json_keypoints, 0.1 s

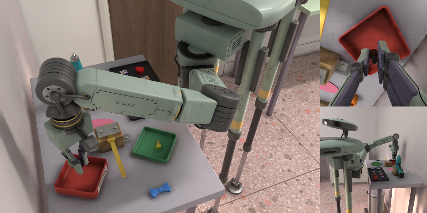R 742 29 1082, 0 0 -100, 100 -3 0, 12. Base. Camera 955 467 1696, -55 -47 -69, -66 75 1
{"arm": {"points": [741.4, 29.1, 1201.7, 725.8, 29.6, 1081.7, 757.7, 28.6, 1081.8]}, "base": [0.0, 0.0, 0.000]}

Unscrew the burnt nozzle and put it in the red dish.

{"arm": {"points": [742.1, 29.2, 1200.3, 731.6, 30.0, 1080.3, 752.0, 29.4, 1080.2]}, "base": [0.0, 0.1, 0.000]}
